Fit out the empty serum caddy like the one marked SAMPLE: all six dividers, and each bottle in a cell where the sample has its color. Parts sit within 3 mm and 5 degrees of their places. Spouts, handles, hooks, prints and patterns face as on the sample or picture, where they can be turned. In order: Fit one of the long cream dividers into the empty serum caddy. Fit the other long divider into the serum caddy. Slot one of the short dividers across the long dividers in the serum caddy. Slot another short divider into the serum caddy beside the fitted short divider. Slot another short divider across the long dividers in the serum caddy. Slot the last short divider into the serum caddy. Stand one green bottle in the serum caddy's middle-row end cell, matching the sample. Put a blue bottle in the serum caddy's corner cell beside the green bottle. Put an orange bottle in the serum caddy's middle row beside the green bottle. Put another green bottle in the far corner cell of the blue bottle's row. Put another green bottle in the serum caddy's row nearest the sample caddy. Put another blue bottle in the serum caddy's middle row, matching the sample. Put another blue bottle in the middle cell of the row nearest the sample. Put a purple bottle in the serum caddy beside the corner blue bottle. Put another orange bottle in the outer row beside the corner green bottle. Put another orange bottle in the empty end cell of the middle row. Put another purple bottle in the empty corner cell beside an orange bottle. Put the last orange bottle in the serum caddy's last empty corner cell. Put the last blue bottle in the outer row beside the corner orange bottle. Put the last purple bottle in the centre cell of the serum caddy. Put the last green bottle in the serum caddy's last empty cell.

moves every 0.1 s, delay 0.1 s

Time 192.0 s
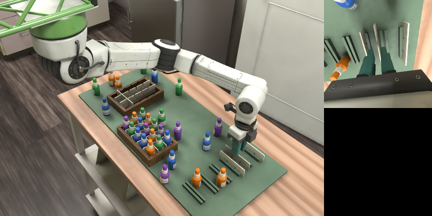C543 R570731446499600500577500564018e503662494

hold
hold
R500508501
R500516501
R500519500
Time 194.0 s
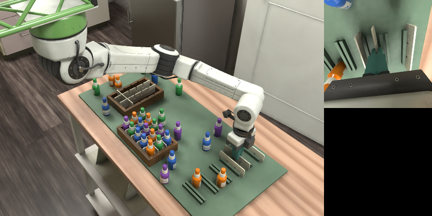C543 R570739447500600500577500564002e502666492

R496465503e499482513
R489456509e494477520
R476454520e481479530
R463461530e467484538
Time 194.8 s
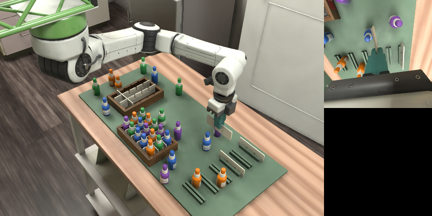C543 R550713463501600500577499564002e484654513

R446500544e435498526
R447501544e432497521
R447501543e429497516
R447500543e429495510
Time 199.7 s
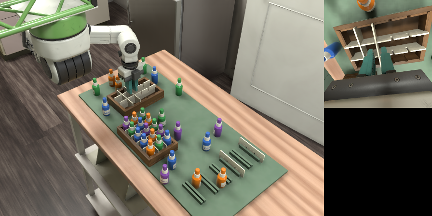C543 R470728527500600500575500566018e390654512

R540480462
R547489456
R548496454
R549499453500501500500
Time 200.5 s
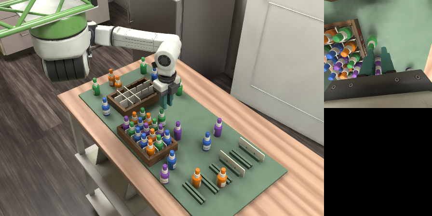C543 R508720492500600500576500565018e429659524

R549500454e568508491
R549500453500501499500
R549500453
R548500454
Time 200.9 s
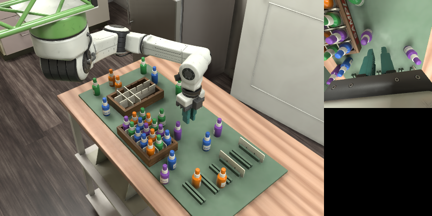C543 R529720472500600500577500564018e459662521

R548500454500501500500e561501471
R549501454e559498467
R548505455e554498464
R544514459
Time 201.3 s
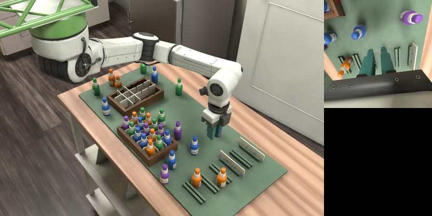C543 R550721452499600500577501563018e486663509

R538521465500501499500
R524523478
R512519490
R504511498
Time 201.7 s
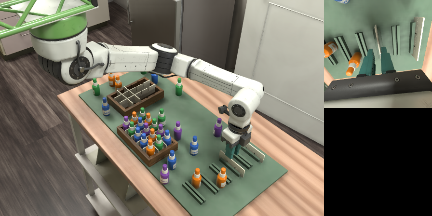C543 R563729440499600500578501563018e501665494

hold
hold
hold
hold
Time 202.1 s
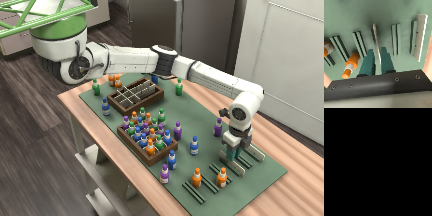C543 R564731440500600500578500563018e501667493

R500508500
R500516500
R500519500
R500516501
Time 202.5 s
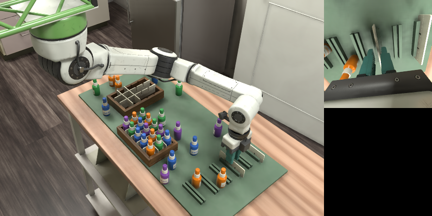C543 R564736440500600500578500563018e501669492

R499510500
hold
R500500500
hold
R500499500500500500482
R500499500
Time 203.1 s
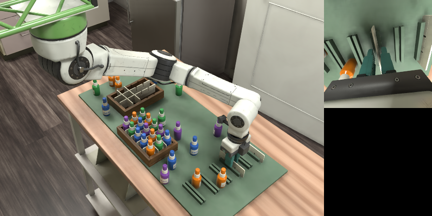C543 R564739440500600500578500563018e500671491

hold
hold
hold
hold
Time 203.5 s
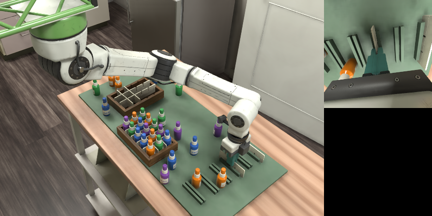C543 R564739440500600500578500563002e500671491

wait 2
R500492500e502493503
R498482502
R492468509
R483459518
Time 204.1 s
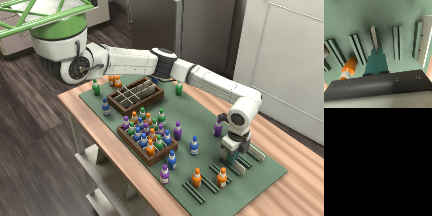C543 R564736440500600500578500563002e501668492

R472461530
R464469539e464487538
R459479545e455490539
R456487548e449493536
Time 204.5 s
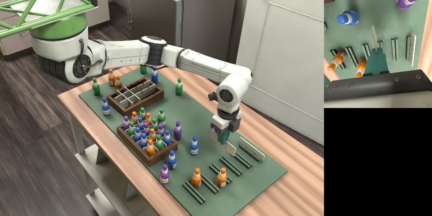C543 R553720452501600500578499563002e490663505

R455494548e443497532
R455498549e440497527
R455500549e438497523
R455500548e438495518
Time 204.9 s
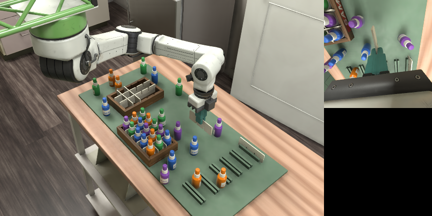C543 R534717472500600500578500563002e467661519

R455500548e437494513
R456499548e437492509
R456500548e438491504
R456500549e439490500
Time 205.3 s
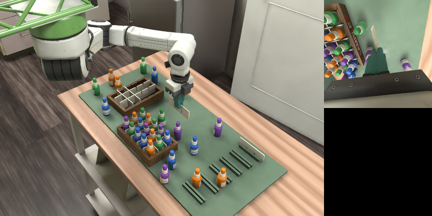C543 R515717492500600500578500563002e439658525

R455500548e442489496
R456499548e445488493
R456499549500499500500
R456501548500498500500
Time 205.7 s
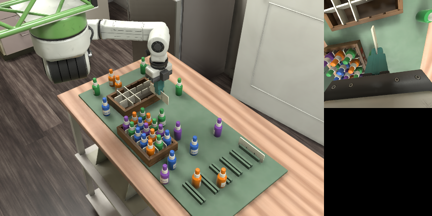C543 R496717513500600500578500563002e414654523

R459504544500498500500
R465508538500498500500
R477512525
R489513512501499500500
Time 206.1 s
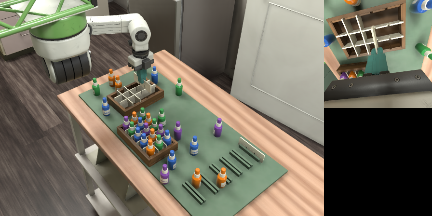C543 R479719532500600499576500565002e398652517

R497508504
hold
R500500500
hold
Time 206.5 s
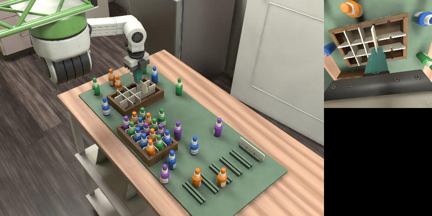C543 R476722535500600500576500565002e396654516

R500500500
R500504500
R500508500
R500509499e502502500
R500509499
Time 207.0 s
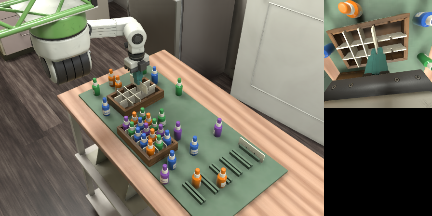C543 R476725535500600500576500565002e396655516

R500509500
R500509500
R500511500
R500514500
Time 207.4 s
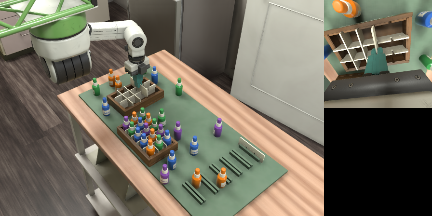C543 R476728535500600500576500565002e396656515

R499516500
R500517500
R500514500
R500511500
